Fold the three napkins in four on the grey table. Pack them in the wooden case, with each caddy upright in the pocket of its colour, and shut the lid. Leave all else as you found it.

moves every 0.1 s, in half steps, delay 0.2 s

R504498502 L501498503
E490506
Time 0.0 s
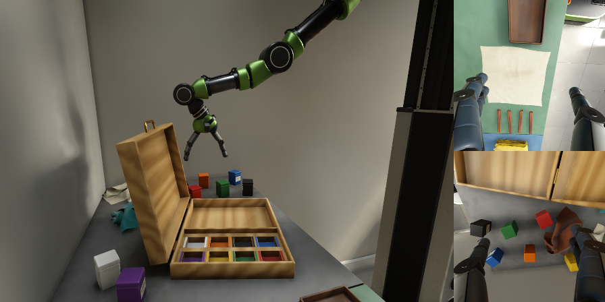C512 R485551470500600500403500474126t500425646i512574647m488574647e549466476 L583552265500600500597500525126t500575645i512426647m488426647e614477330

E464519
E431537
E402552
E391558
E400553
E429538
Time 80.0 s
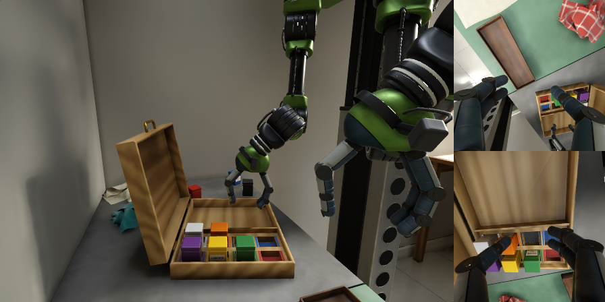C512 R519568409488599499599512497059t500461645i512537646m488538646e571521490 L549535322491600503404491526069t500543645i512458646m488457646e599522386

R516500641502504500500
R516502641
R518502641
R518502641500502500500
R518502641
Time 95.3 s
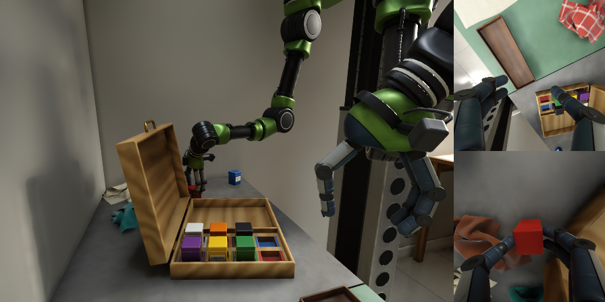C512 R473584469495600507560508420042t500469645i512528647m488528647e558521499 L549535322491600503404491526069t500543645i512458646m488457646e599522386

Ri500493498
Rt500511497i500491498m500491498
Rm500490498
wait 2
R502478502
R504454499500500502500
R513420496500494502500
R527398491500490502500
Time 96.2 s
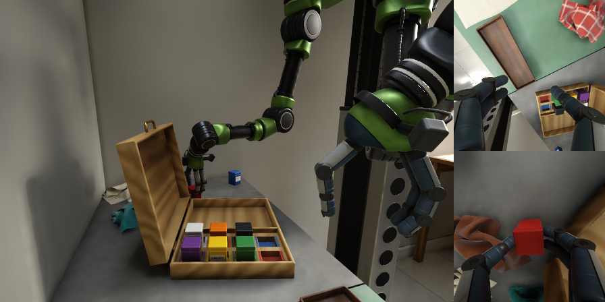C512 R473584469495600507560508420039t500472645i512528647m488528647e558521499 L549535322491600503404491526069t500543645i512458646m488457646e599522386

R557396488500482500500
R586410481500476500500
R608438469500468500500
R618462452500462500500
R617480434500460500500
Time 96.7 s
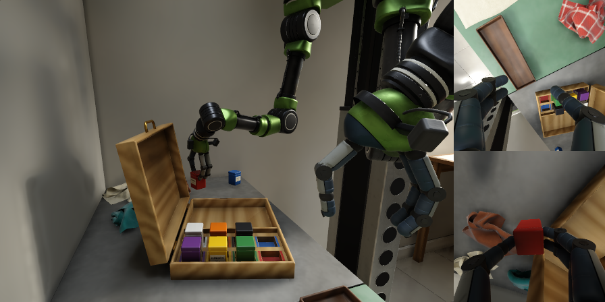C512 R478569468494600507564509424039t500472645i512528647m488528647e564523502 L549535322491600503404491526069t500543645i512458646m488457646e599522386

R612490420500460498500
R604494407500462498500
R599496400500462498500
R591498393500462498500
R586498388500462498500
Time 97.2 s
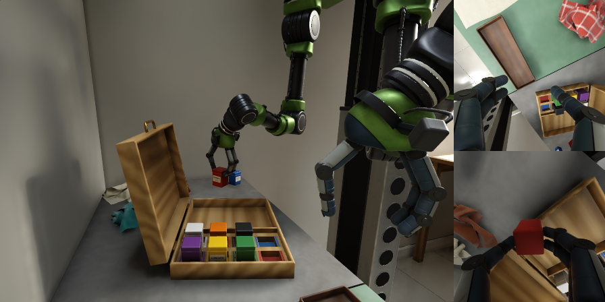C512 R501562454492600505582510444039t500472645i512528647m488528647e574525507 L549535322491600503404491526069t500543645i512458646m488457646e599522386

R575498382500464498500
R566498375498464500500
R557498371498468500500
R551500368498472500500
R546500366498476498500
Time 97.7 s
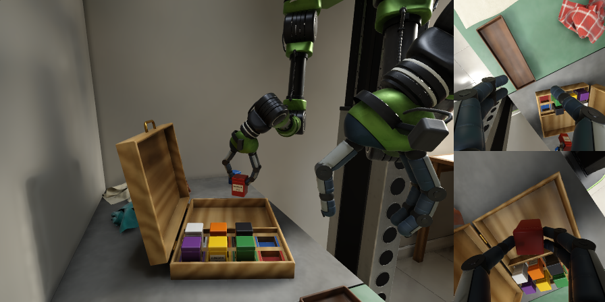C512 R517562432491600504594509466039t500472645i512528647m488528647e574524501 L549535322491600503404491526069t500543645i512458646m488457646e599522386

R544502367498478498500
R544502367498478498500
R544504367498478500500
R544506367498476500500
R541512371498476500500
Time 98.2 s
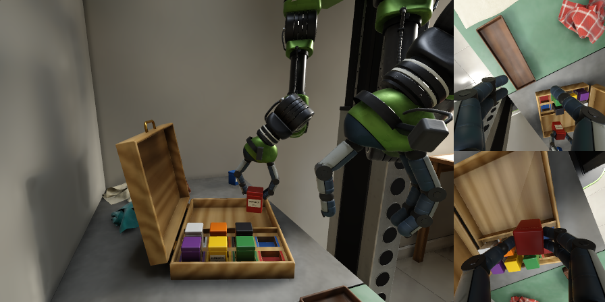C512 R524562408491600502598509481039t500472645i512528647m488528647e571520484 L549535322491600503404491526069t500543645i512458646m488457646e599522386

R530534389498476498500
R518558414498480498500
R505572444
R497572470498492500500
R494550489
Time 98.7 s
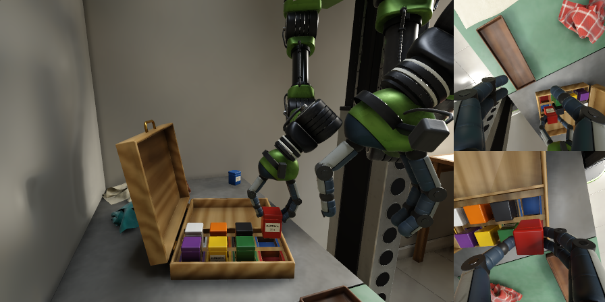C512 R531566383491600501600509497039t500472645i512528647m488528647e571511466 L549535322491600503404491526069t500543645i512458646m488457646e599522386

R496528499
hold
hold
hold
hold
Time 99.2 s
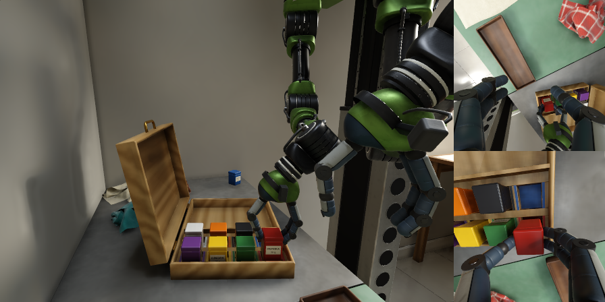C512 R531577377491600500600509501039t500472645i512528647m488528647e570508462 L549535322491600503404491526069t500543645i512458646m488457646e599522386

hold
R505498503
R505500505
R505502505
R505504503
R502506502
R502508502
